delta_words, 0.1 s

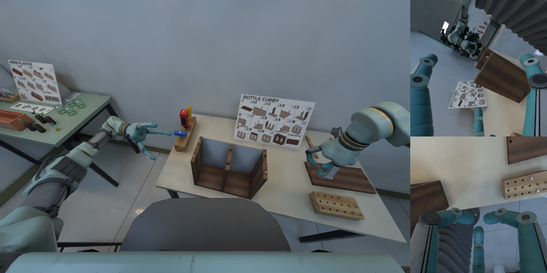R 422 465 247, 0 100 0, 61 0 -80, 19, tips 0 -18 132, 15 9 132, -15 9 133. L -195 448 375, 94 0 -33, -29 50 -81, 142, tips 0 82 146, 71 -41 146, -71 -41 147. Base. Head 0 49. Camera 730, 0 75 66, 100 0 0

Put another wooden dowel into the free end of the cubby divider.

R right 52 down 15 near 17 ccw 9 close 1i500499500m500499500 L tipaway 0t500500500i500500500m500500500 B500500500
